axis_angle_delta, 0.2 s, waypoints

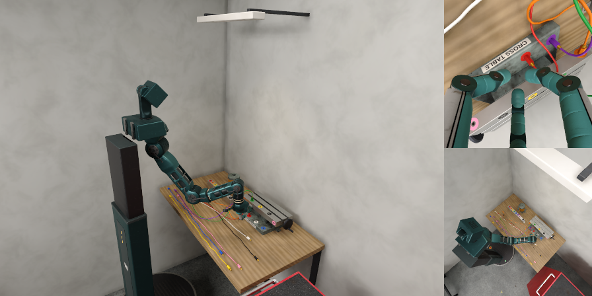R 459 -329 958, 59 21 -78, 67 40 62, 23, tips 0 -20 153, 17 10 153, -17 10 153. Base. Camera -559 -1320 1940, 59 71 -37, 77 -64 2

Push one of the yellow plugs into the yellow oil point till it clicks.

position: -3.5 -1.8 -0.3; rotation: -0.78 0.50 0.37 12.2; gripper: 2.3; thumb: 0.0 0.0 0.0; index: 0.0 0.0 -0.1; middle: -0.1 0.1 0.1
